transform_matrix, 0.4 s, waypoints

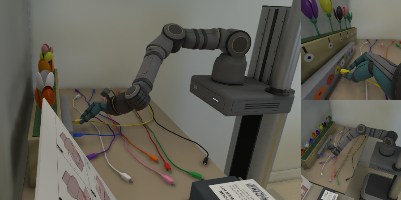R 654 71 35, 76 1 -65, 2 -100 0, 1, tips 14 30 105, 13 49 105, 6 38 53. Base. Camera 740 908 413, -34 -88 -33, -94 33 10
matrix: 0.650 0.017 0.760 0.654 0.009 -1.000 0.014 0.071 0.760 -0.002 -0.650 0.035; gripper: 0.001; thumb: 0.014 0.030 0.105; index: 0.013 0.049 0.105; middle: 0.006 0.038 0.053
base: 0.000 0.000 0.000

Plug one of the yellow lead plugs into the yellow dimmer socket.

matrix: 0.650 0.025 0.760 0.665 0.015 -1.000 0.020 0.072 0.760 -0.002 -0.650 0.035; gripper: 0.000; thumb: 0.015 0.040 0.101; index: 0.015 0.038 0.101
